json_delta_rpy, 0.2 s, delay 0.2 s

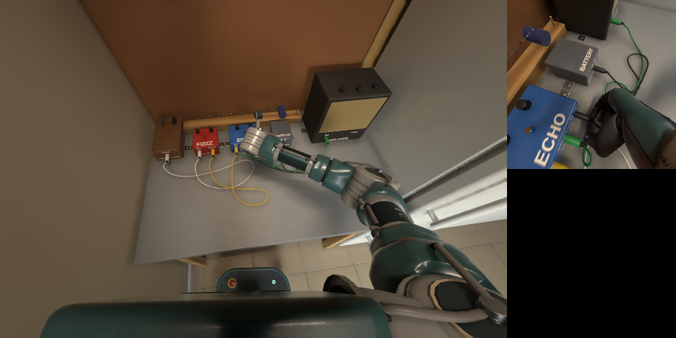R 581 -26 25, 39 42 -82, 9 -90 -42, 0, tips 17 36 107, 19 56 108, 7 43 74, -10 40 66, -21 40 59. Base. Head -1 59. Camera 121 -4 670, 51 -1 -86, -2 -100 0

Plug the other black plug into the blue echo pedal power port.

{"arm": {"position": {"x": 3.8, "y": 1.4, "z": 0.5}, "thumb": {"thumb_x": 0.5, "thumb_y": 0.7, "thumb_z": -2.7}, "index": {"index_x": 0.9, "index_y": -5.3, "index_z": -2.7}, "middle": {"middle_x": 0.0, "middle_y": 0.0, "middle_z": -1.1}}}
